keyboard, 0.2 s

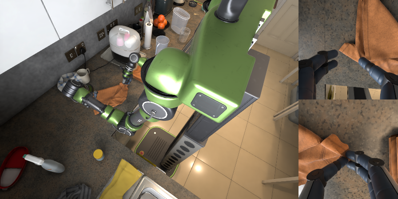R -96 951 758, -8 100 4, 61 1 79, 0, tips 0 -8 145, 12 3 146, -12 3 146. L -305 870 519, -1 100 1, 50 0 86, 40, tips 0 29 145, 12 -28 146, -12 -28 147. Base. Camera 1903, 7 84 54, 100 -9 0

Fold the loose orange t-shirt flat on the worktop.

L> d1 s1 x1
